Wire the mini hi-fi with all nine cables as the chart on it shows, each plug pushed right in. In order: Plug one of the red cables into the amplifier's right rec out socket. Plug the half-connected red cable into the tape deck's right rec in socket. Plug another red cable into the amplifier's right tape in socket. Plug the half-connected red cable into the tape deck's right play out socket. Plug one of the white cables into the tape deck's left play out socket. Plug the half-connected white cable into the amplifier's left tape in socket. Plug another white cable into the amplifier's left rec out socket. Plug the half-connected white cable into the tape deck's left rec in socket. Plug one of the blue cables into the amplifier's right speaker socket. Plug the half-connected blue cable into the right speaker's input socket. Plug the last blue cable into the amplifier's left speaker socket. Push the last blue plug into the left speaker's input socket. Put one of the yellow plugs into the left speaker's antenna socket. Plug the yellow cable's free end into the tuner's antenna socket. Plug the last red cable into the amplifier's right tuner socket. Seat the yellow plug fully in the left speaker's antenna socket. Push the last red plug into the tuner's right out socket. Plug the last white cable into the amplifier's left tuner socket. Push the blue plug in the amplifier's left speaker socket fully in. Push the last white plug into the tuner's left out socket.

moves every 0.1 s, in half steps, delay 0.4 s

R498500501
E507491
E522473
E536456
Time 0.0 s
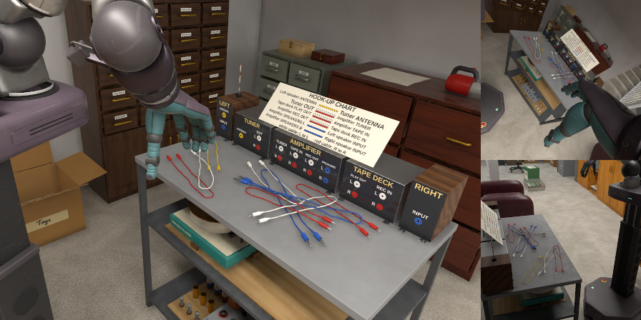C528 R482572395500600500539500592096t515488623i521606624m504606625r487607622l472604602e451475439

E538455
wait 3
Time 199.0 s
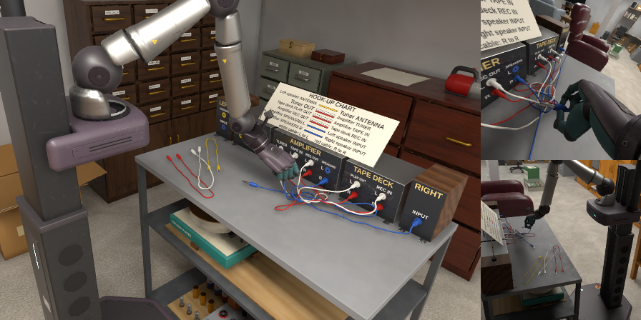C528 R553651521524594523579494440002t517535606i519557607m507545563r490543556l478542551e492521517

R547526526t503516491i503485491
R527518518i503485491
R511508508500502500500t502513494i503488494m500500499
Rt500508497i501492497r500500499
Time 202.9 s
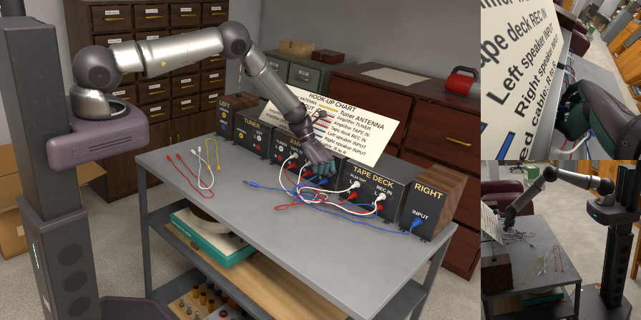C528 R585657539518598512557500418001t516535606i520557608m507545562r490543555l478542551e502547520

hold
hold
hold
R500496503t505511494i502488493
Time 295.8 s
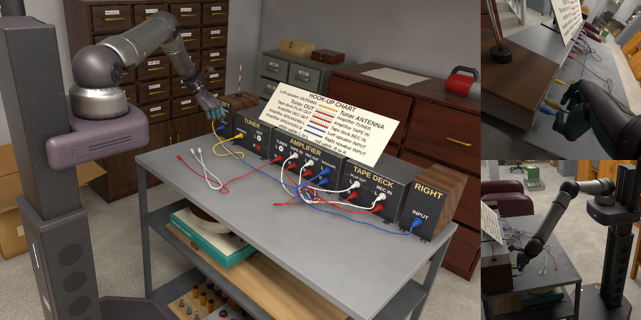C528 R490650634520596520569500428006t517532606i518563608m507543574r490541566l478539559e448550570

Rt500505500i500495500
hold
Ri501495500
Ri501495500
Ri501495500
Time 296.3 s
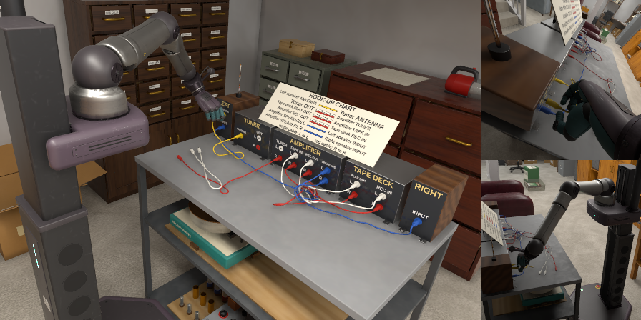C528 R490651634520596520569500428005t517533606i518562608m507543574r490541566l478539559e448551570

Rt500497500i500499500
Rt501510493i502488492m500500499r500500499l501500499
Rt503522485i504479483m500500497r500500497l501500497
Rt505527480i506476478
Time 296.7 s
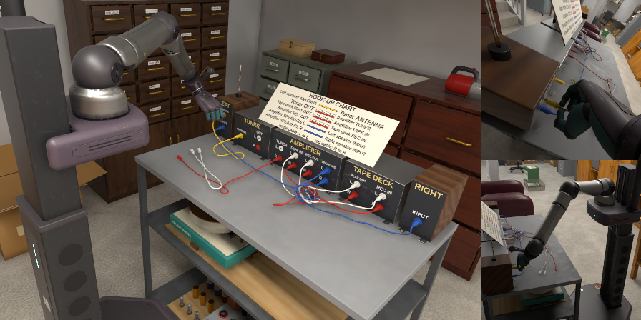C528 R490651634520596520569500428000t517537607i519556609m507543574r490541566l478539559e448551570

Ri505476480m500500497r500500497l501500497
Rm500500497r500500497
Rt505524483m500500497l500500498
Rm500500497r500500497l500500498
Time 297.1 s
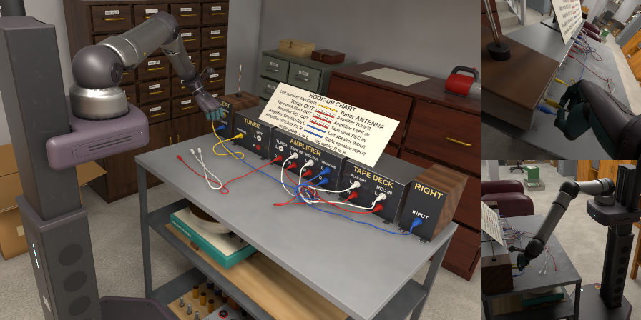C528 R490651633520596520569500428000t517539604i520552606m507543572r490540564l479539558e448551570

Rt505524482m500500497l500500498
Rm500500497r500501497l500501498
hold
R504494501i506476480m500501498l500501498
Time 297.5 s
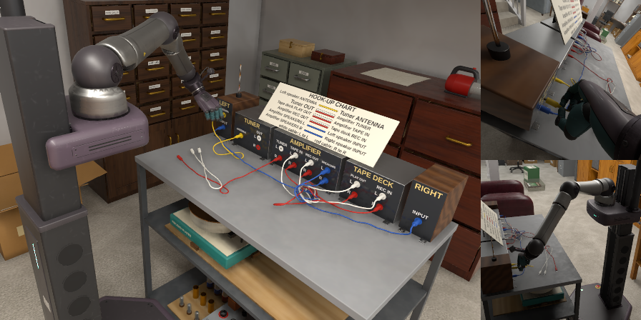C528 R490651633520596520569500428000t517540604i519552607m507543568r490540560l479539555e447551570

R504492501t506525481i506477480m500501498r499501499
R504488501t506526480i506477478l500501499
R504484498t506526479i506476477m500501499r500501499
Rr500501499
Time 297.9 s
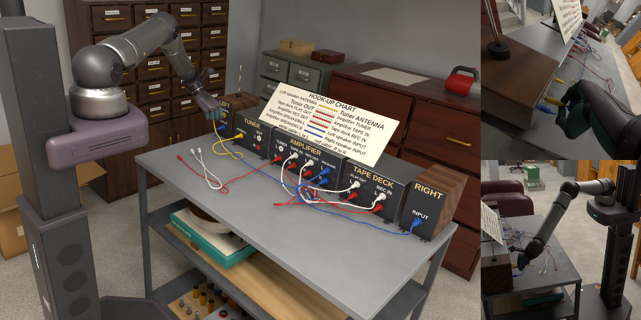C528 R490651634520596520569500428000t517542604i520549606m507543565r490541557l479540552e447551570

Rt505522483i505478481m500501499r500501499l500501499
Rt506523482i506478480
R500498497t506524480i506477478
hold
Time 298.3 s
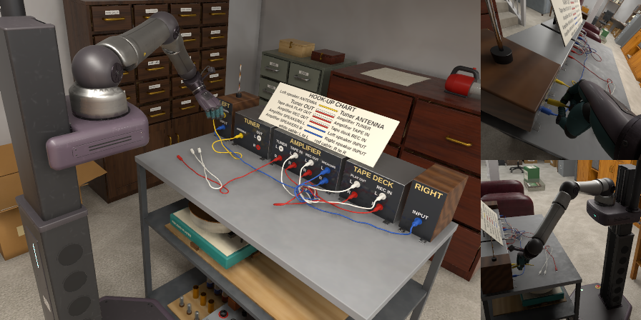C528 R490650634520596520569500428000t517543605i520549607m507545563r490542556l478541551e448551570

Rt506524481
hold
hold
Rt506525479i506476477l501500501
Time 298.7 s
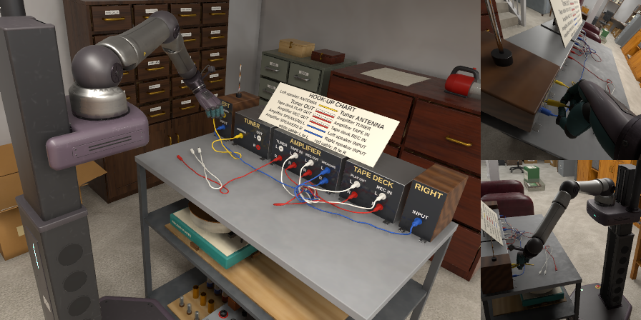C528 R490649634520596520569500428000t516542605i519549607m507546562r490543556l478542550e448550570

Rt507526478i507475476
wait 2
Rt507526478
hold
R500502497
R498508496
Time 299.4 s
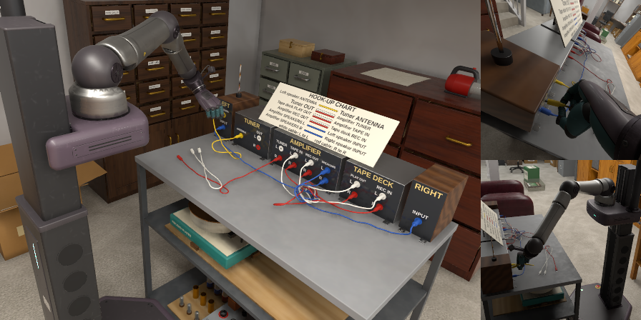C528 R490649634520596520569500428000t516543605i519549608m507546562r490543556l478542551e448550570

R498512496
R498512496
R498510496
hold
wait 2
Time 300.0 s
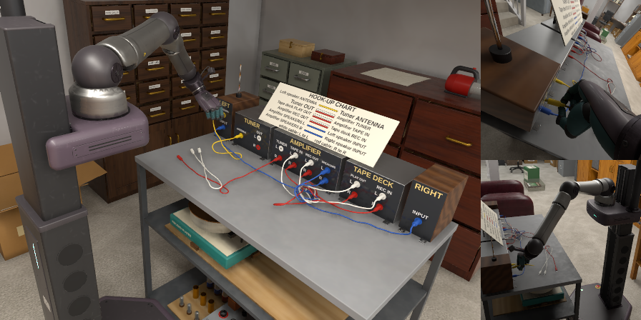C528 R490651634520596520569500428000t516543605i519549608m507546562r490543556l478542551e448551570

R500498497
Rt506525479i506476477r500501499l500500499
Rt507526478i507475475
hold
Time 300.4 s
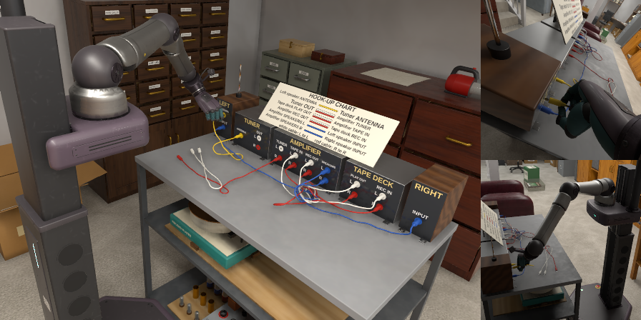C528 R490652634520596520569500428000t516543605i519549608m507546562r490543556l478542551e448552570

Rt506523482i506478480m500499501r500499501l500499501
Rt503510492i502491491m500499505l501498503
Rt502495501i499507499m500497508r500498508l501497505
Rt501489503i498513501m499499510r500498507l500498505
Ri498511501m499500508l500499504
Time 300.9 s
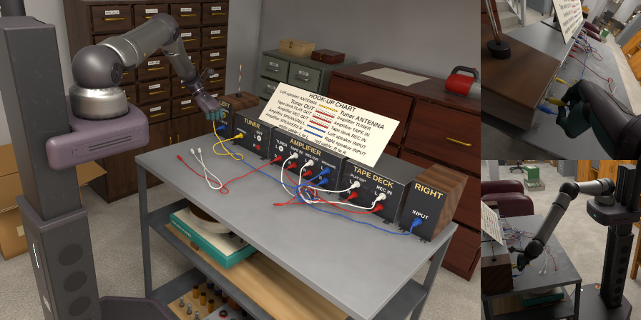C528 R490652634520596520569500428000t516543605i519549608m507546562r490544555l478542550e448552570

Rt500493501i499506501m500500502r500500502
Rt500498499m500500501r500500502l501500502
Rr500500502
Rr500500502l500500502
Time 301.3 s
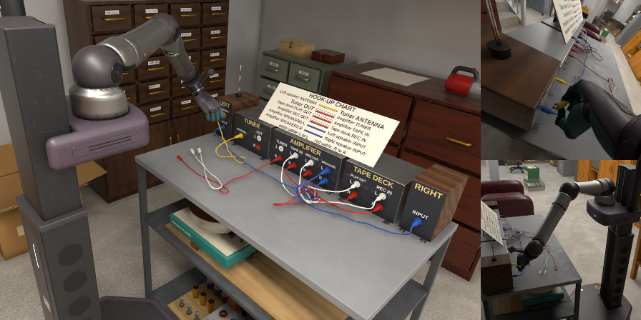C528 R490652634520596520569500428000t517538606i519556607m507543570r490541562l478539555e448552570

Rl500500502
hold
hold
R500496497
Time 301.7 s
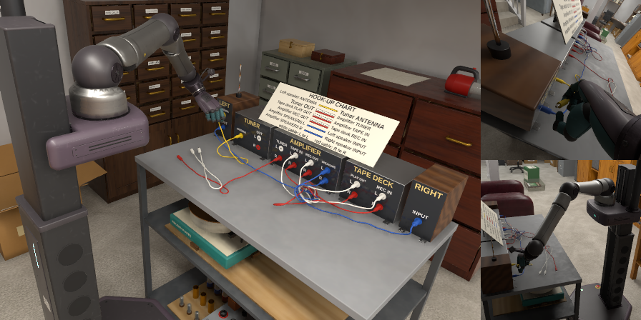C528 R490652634520596520569500428006t517532607i518562608m506543574r490541565l479539558e448552570

R500492497
R498490496
R498488496
R498490496i500500499
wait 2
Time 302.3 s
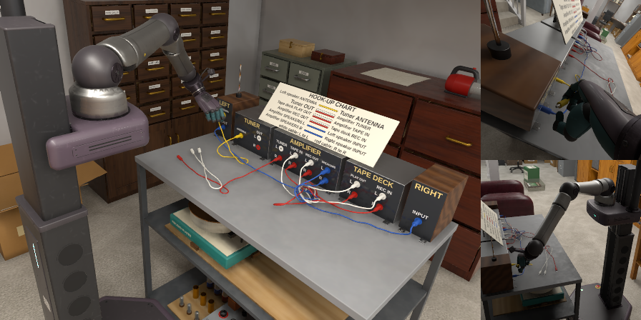C528 R490652634520596520569500428006t517532607i518562608m506543574r490541566l479539560e448552570

R499496499
hold
Rm500501500
hold
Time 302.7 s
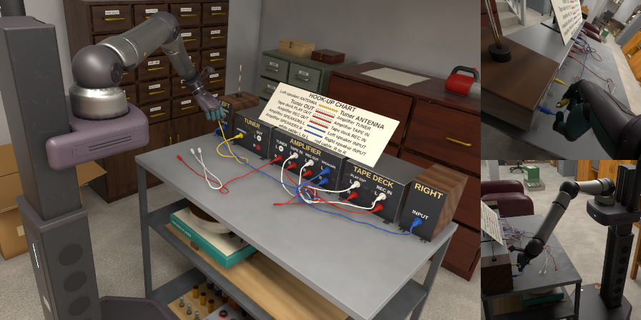C528 R490650634520596520569500428006t517532607i518562607m506543574r490541566l479539560e448550570

Ri500499500
Rm500500501
hold
hold
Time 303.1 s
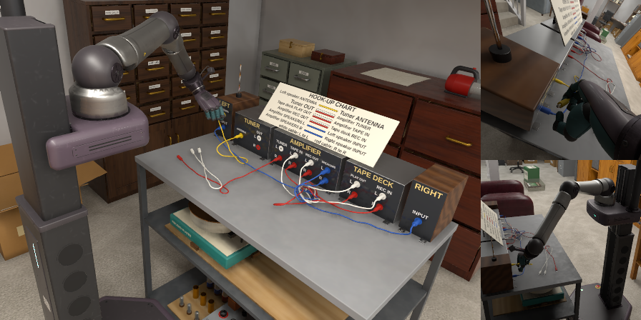C528 R490650634520596520569500428006t517532607i518562607m506543574r490541566l479539560e448550570

hold
hold
Ri500500501
hold
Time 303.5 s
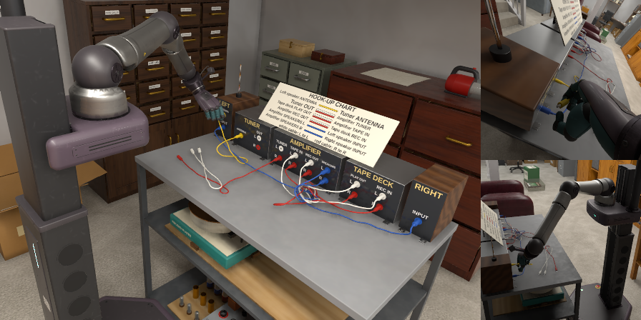C528 R490650634520596520569500428006t517532607i518562608m506544574r490541566l479539560e448550570

hold
hold
Ri500500499
hold
R497500494500498500500
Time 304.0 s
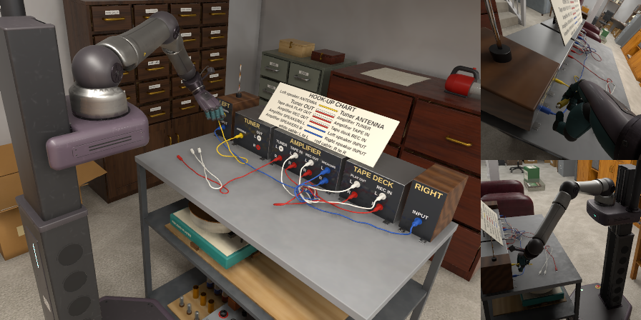C528 R490650634520596520569500428006t517532607i518562609m506544575r490541566l479539560e448550570

R493506490500496500500
R484516485499490501500
R476526479497482503500m500500499
R465538472496474504500i500499500
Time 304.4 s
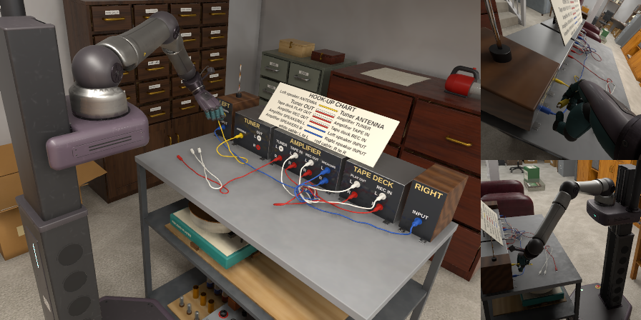C528 R490650634520596520569500428006t517532607i518562608m506544575r490541566l479539560e448550570

R457550467494468503500
R453556466493466504500
R453558466493466504500
R460552470496470504500m500500501
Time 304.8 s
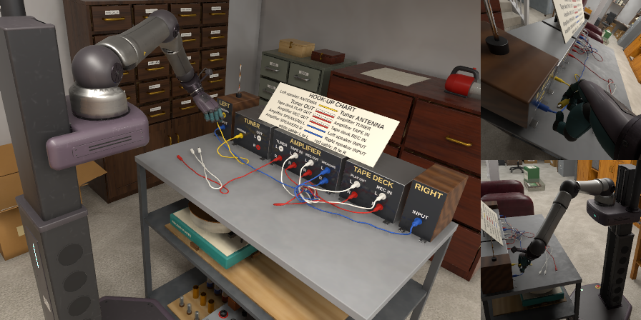C528 R488653632519596520572500431006t517532607i518562608m506544574r490541566l479539560e447549570

R467544474497476503500
R477530481497484503500
R483520486499490501500e487506505
R491510492499494501500e492504503
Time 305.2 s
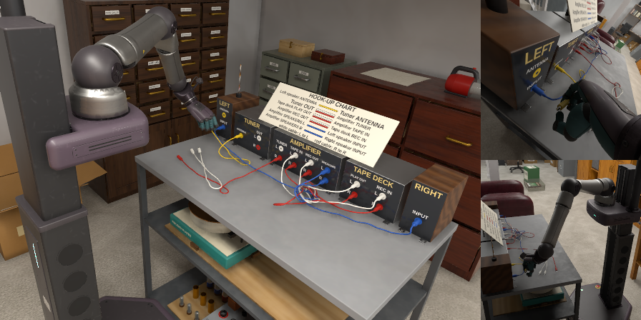C528 R481661628513597519583500445006t517532607i518562608m506544574r490541566l479539560e446547570

hold
Ri500501500
hold
hold
